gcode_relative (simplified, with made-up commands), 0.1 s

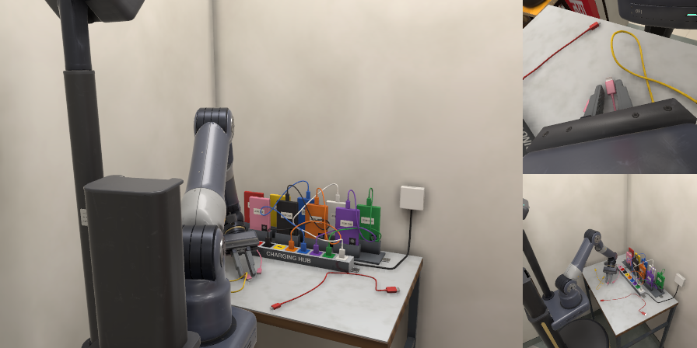R 394 -4 15, -61 -46 -64, -60 80 0, 24. Base. Camera -804 -391 590, 94 27 -22, 27 -96 -1

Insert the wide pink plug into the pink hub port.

G91 G1 X0.4 Y0.2 Z0.0 A0.0 B0.0 C0.0 S0.0
